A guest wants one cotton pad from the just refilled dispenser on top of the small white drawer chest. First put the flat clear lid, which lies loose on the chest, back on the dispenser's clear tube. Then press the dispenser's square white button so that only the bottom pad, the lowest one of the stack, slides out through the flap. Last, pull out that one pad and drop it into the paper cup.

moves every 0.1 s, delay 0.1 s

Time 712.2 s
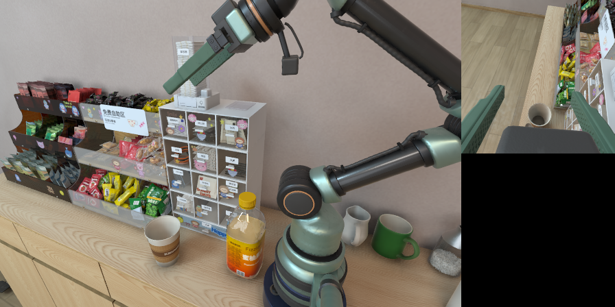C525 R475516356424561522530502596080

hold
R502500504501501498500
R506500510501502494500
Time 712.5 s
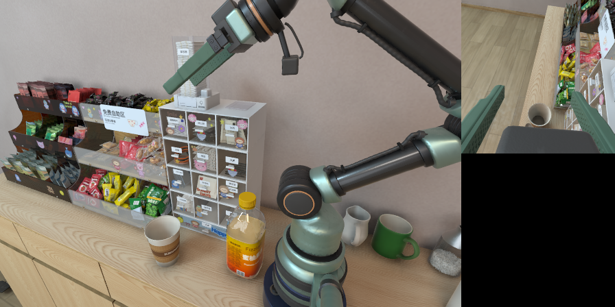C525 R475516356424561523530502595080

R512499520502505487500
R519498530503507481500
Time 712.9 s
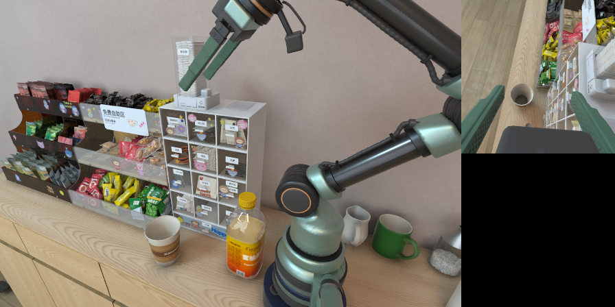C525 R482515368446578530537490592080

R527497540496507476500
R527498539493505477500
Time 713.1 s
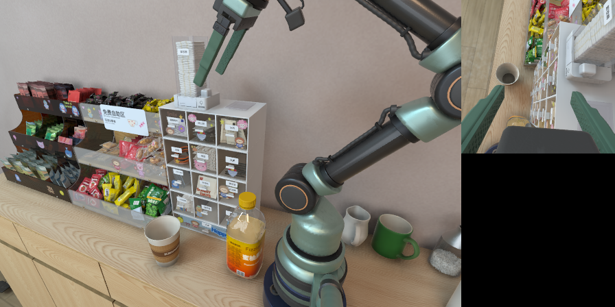C525 R487515374459586530540487591080

R527501538491504479500
R526505536489503482500
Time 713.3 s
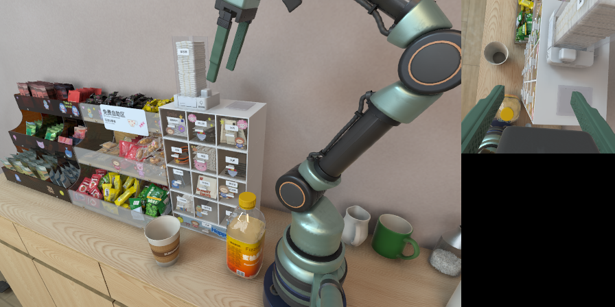C525 R492515382475593525540486591080

R524509533488502485500
R522512530488501488500
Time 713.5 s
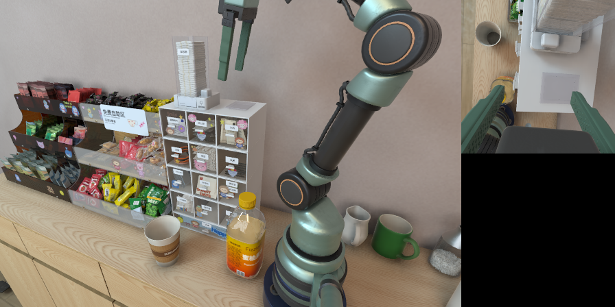C525 R497516389487598517540490591080

R518511524491500492500
R513508516494500495500
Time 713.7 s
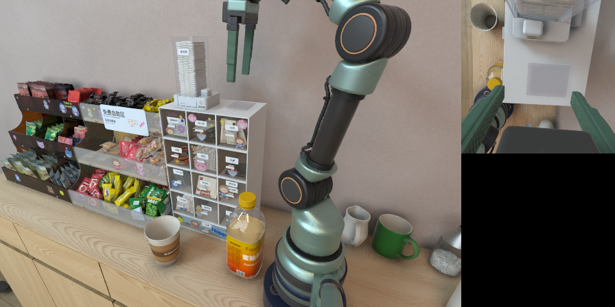C525 R502519396496600507540495592080

R507504509496500498500
hold
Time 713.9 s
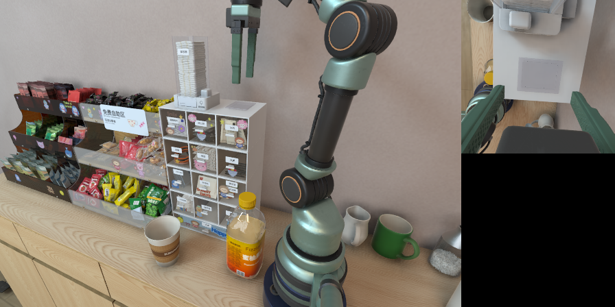C525 R504520398498600504540497592080

R500501500500500500500
hold
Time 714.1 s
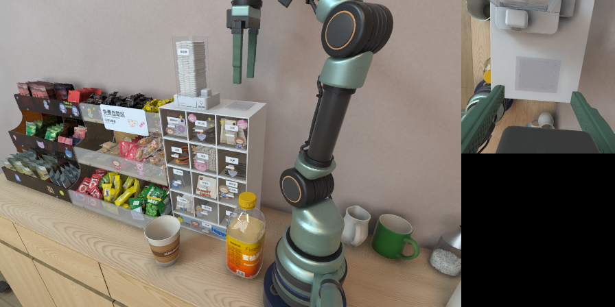C525 R504520398498600503540498592080

R500500500
R500502500
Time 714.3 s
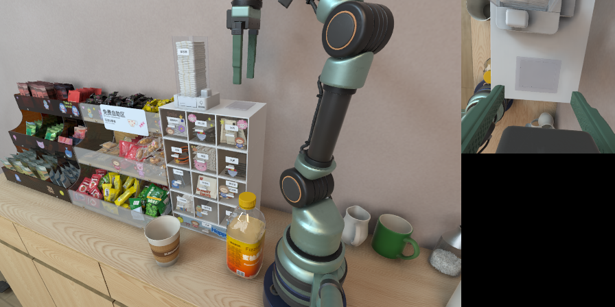C525 R504520398498600503540498592080

R499507500
R498514501
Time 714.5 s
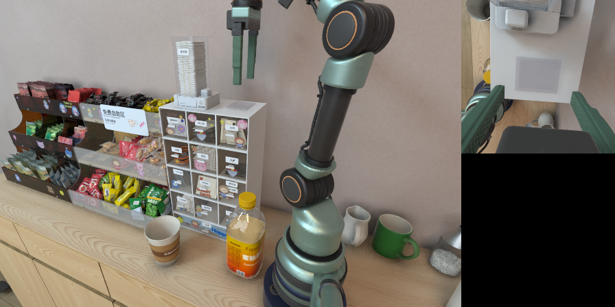C525 R504521398498600503540498592080

R497520501
R497522501
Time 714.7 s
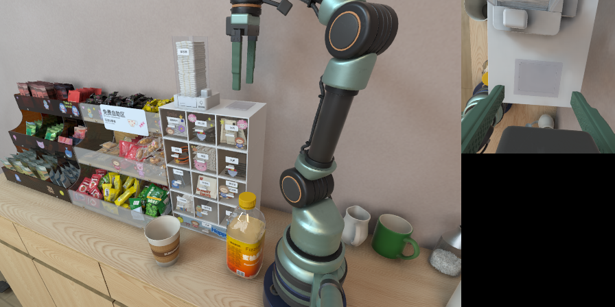C525 R503525399498600503540498592080

R497522501
R498519500
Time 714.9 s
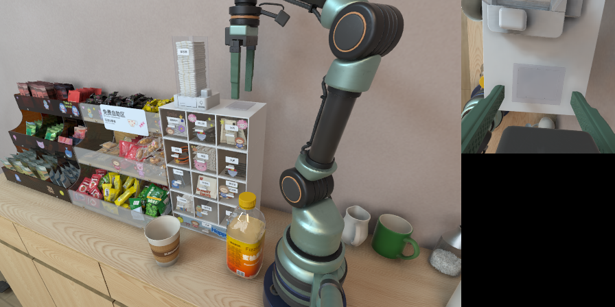C525 R503531399498600503540498592080

R499515500
R500511500
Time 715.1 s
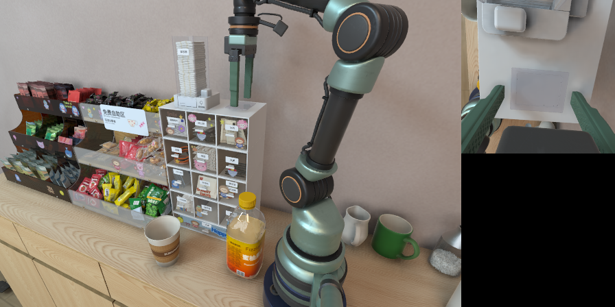C525 R502534399498600503540498592080

R500507500
R500504500
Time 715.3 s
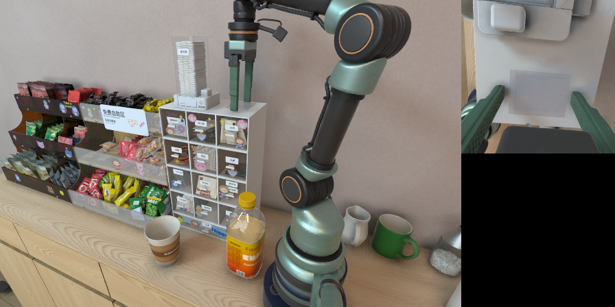C525 R502536399498600503540498592080

hold
R500501500500500500497
hold
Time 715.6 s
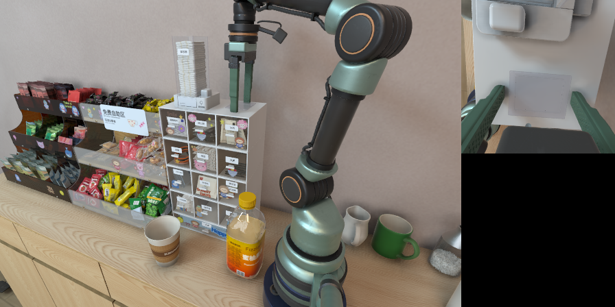C525 R502536399498600503540498592080

hold
R501501500500500500497
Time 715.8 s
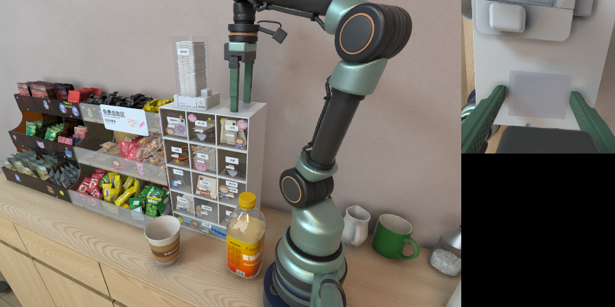C525 R502536399498600503540498592077

hold
R501501501500500500497
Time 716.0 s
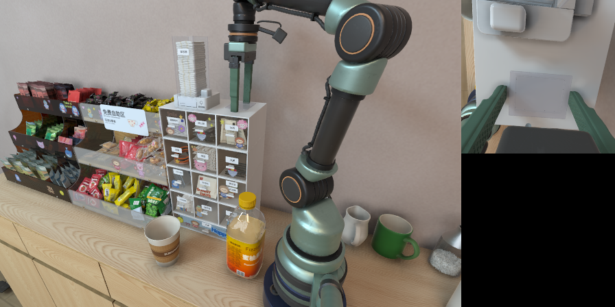C525 R502536399498600503540498592074

hold
R501501501500500500497
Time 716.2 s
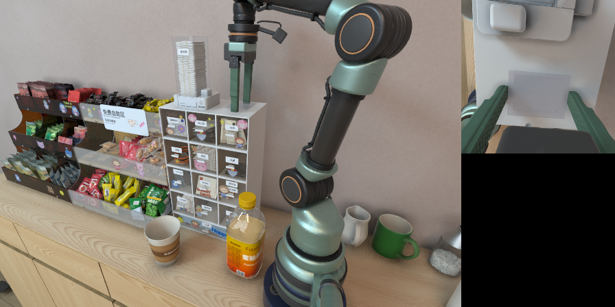C525 R502536399498600503540498592072

hold
hold
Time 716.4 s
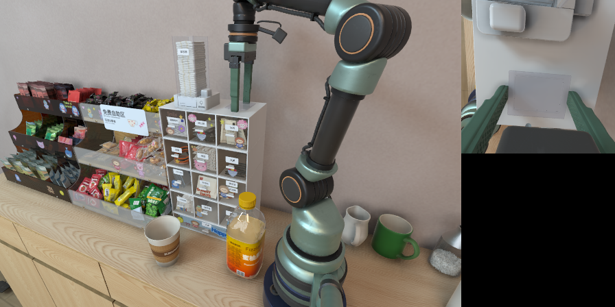C525 R502536399498600503540498592071

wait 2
R500497500
R500491500
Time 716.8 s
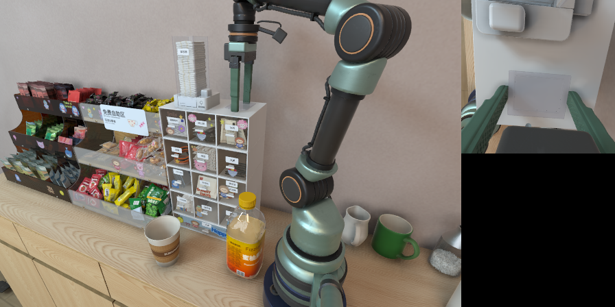C525 R502536399498600503540498592070

R499482500502500501500
R498473500503500502500
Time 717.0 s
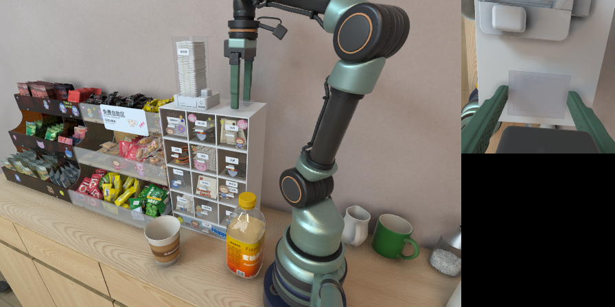C525 R502532399498600504540497592070

R496466500505501503500
R494461500506501504500
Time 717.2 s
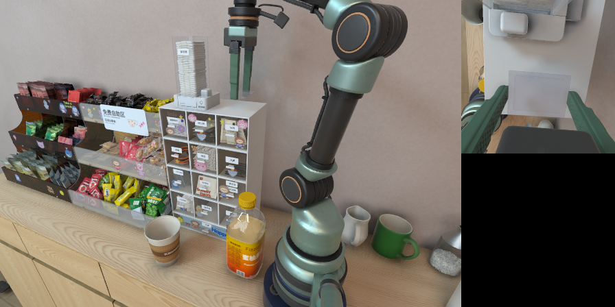C525 R502527399497600506540496591070

R492459499507500505500
R490459498508500505500
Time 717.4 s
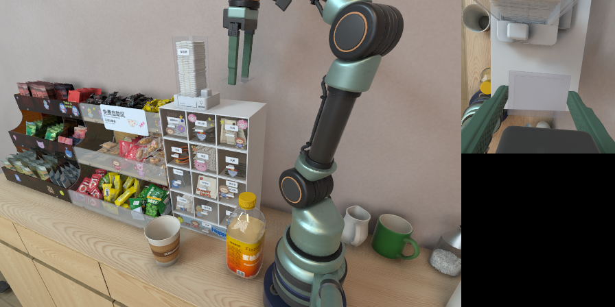C525 R500518399493599511541492591070

R487459498508499506500
R484460499507498506500
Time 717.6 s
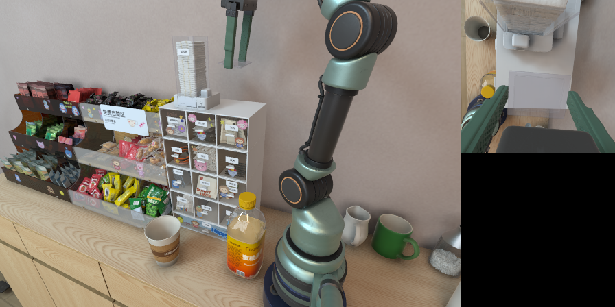C525 R498509398489598517541489590070

R482461499506498506500
R482464499506498505500
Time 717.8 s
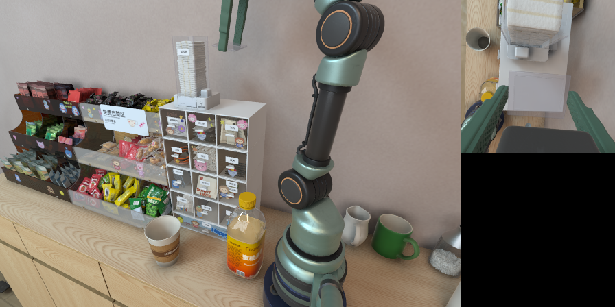C525 R495500398485596522540486590070

R486474499504498504500
R491484499503499503500
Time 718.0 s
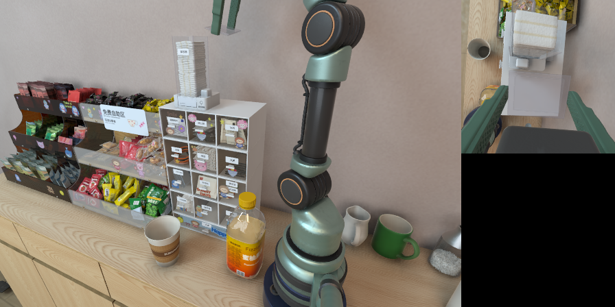C525 R491493398481595526539483590070

R495492499
hold
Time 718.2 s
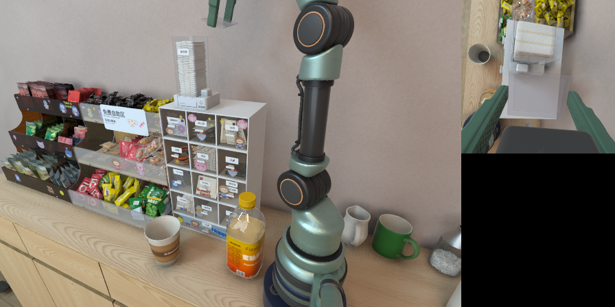C525 R490490398479594527539482590070

hold
hold
R496500501
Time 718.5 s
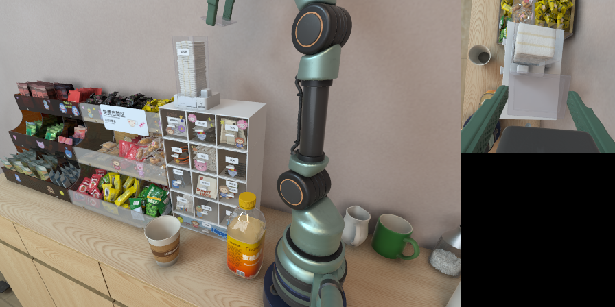C525 R490490397479594527539483590070

R491500504500499501500
R484501507
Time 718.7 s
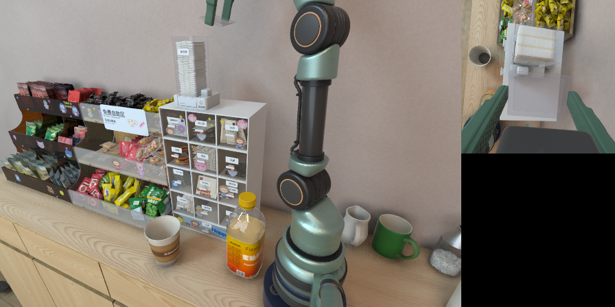C525 R488490398478594527539483590070

R478500509500500502500
R475500510501500503500
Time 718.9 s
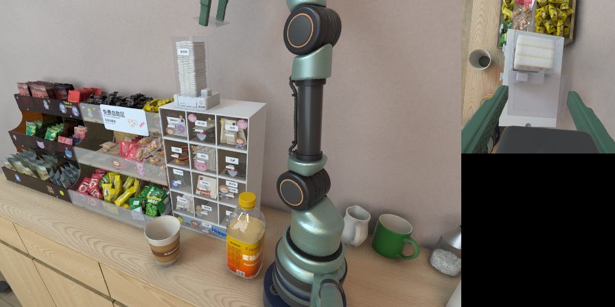C525 R483490400477593527539483591070

R474501511501500503500
R477503509500500502500
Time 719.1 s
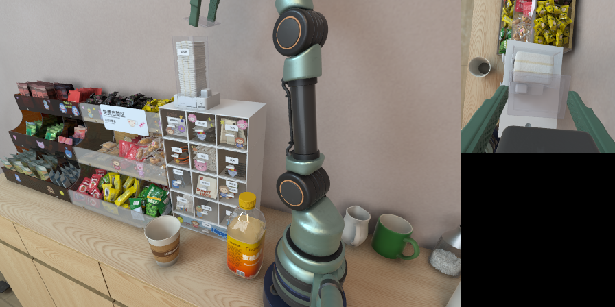C525 R479490402475593528539483590070

R483505507499501500500
R490507504497501499500
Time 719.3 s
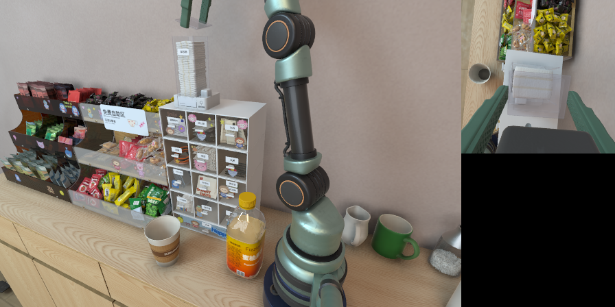C525 R475491404475593527540484590070

R496509501497500498500
R499509500497500497500
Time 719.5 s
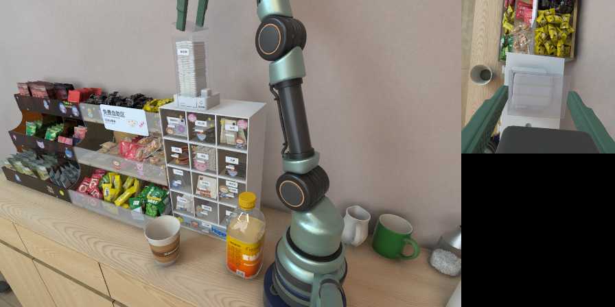C525 R473493405476594525540486590070

R500509500497501497500
R500509500497501497500
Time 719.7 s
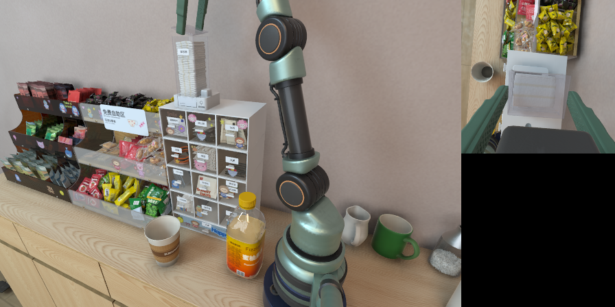C525 R473495405478595523540487591071

R500509500497500497500
R500507500498500498500
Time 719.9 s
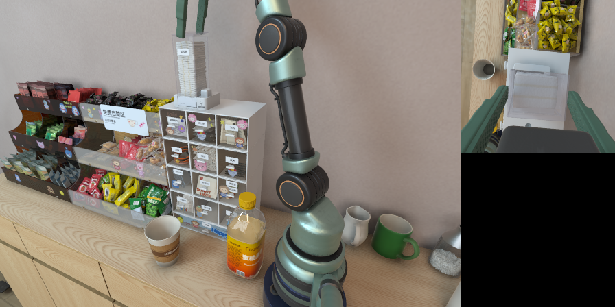C525 R473497405480596521540488591071

R500505500498500499500
R500503501499500499500
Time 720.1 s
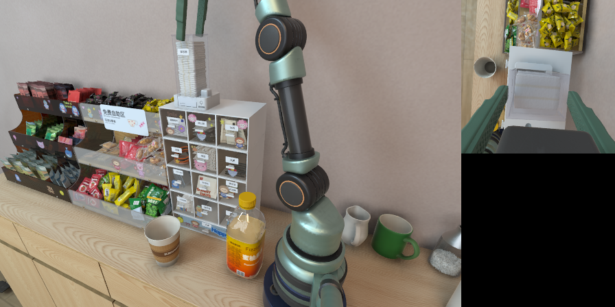C525 R473498404481596520540489591071

hold
hold
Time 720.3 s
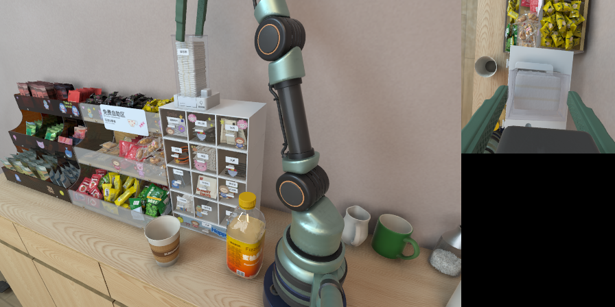C525 R472498405482596519540489591070

hold
R501500501500500500510
hold
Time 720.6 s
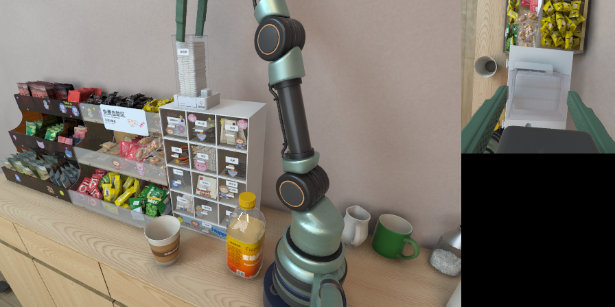C525 R472498405482596519540489591070

hold
hold
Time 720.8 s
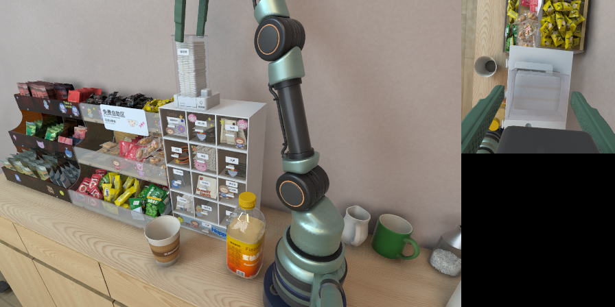C525 R473498405482596519540489591080

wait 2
R503497499501500501500
R507494497502500501500
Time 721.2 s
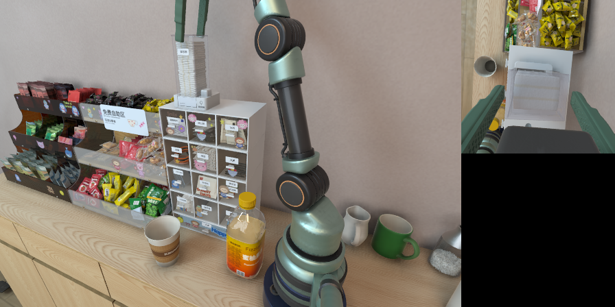C525 R473498405482596519540489591080

R512492495503499502500
R518491492505499503494
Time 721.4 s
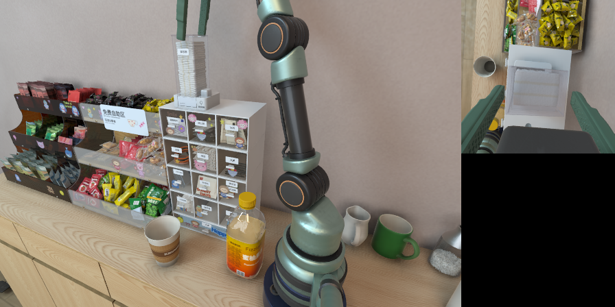C525 R474497404481596520540489591080

R523495490506499504500
R525503489506499503460
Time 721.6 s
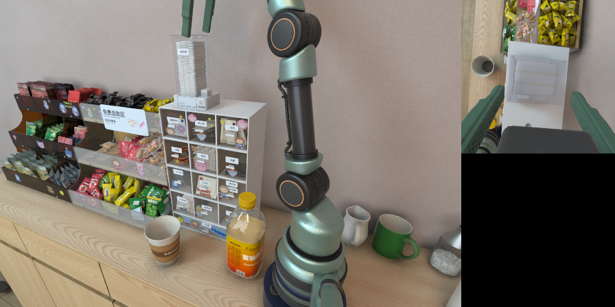C525 R478495402479595524540486591080

R519515491505499503462
R512526493505500503462
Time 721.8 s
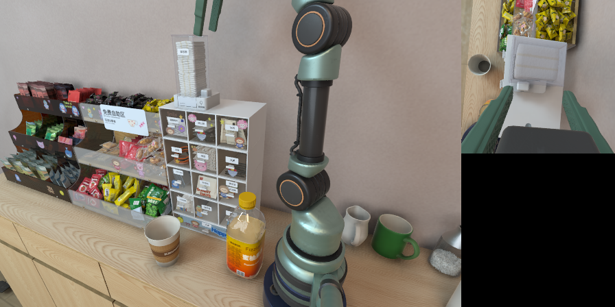C525 R483495400476593528539483590044

R504534496503500502500
R497537499502499502494
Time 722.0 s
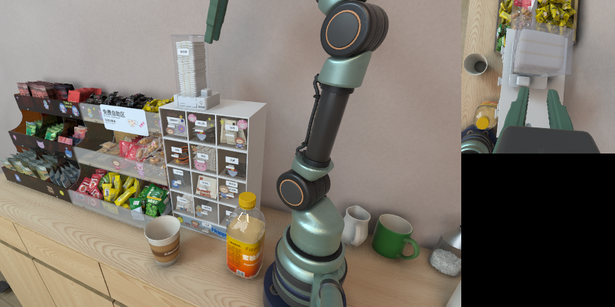C525 R486501398473591532540480590006

R493535501
R492531502
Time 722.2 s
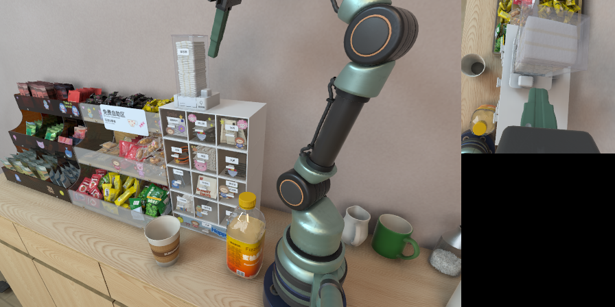C525 R485509398472590534539479589000

R493523502499500500500
R495514501
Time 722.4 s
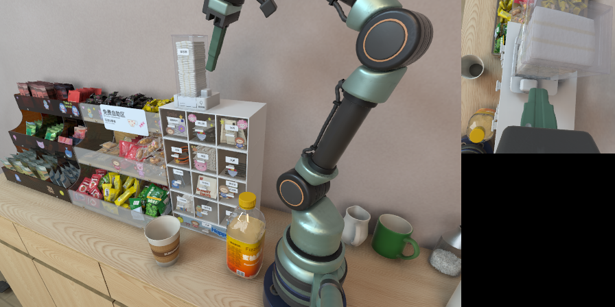C525 R483515399471590533539479590000

R498506501
R500502500
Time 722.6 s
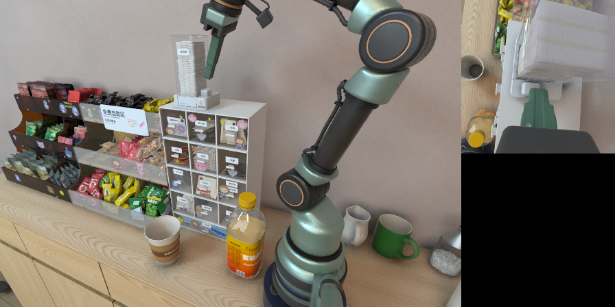C525 R482519399471590533539480590000

hold
hold
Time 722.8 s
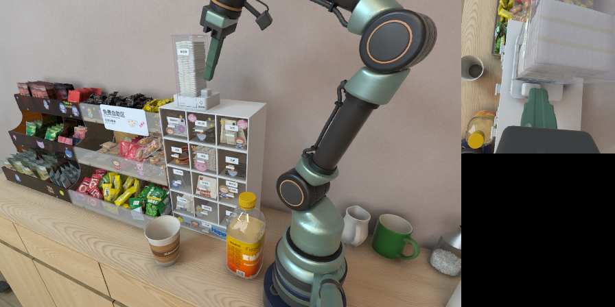C525 R482519399471590533539480590000

R499502500
R498505501
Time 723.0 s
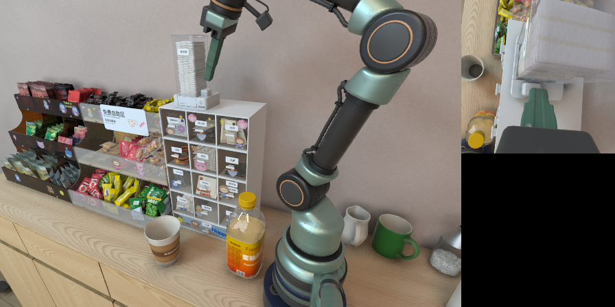C525 R482519399471590533539480590000

R498508501
R498510501
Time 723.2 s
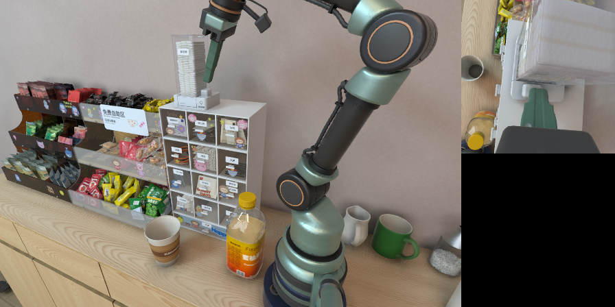C525 R482521400471590533539480590000

R499511500
R499511500
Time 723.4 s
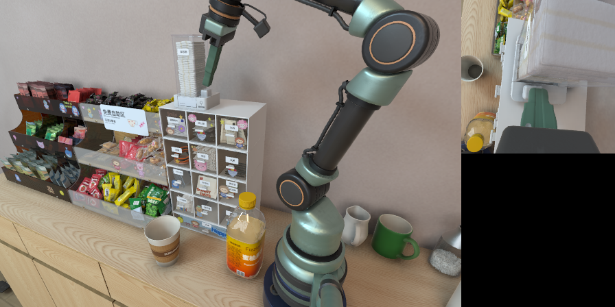C525 R481523400471590533539480590000

R500511500
R500511500
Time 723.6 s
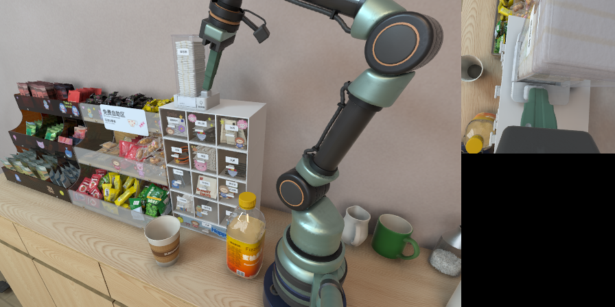C525 R481525400471590533539480590000

R500508500
R500506500
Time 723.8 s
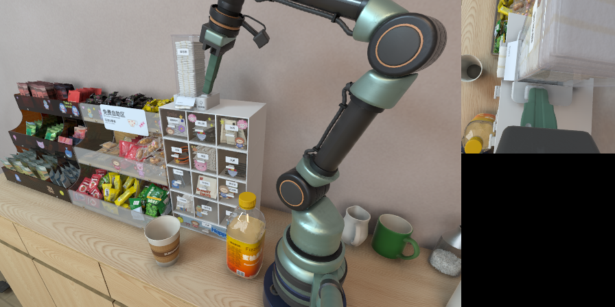C525 R481527400471590533539480590000

hold
hold
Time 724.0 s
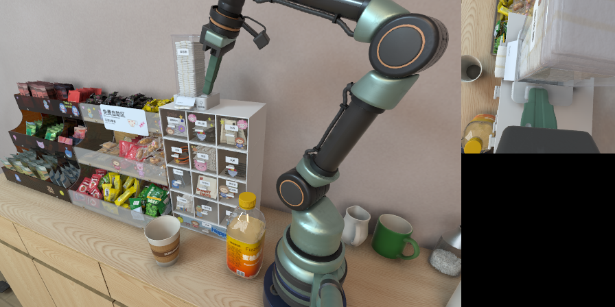C525 R481527400470590533539480590000

R500502500
R500498500
R500491500
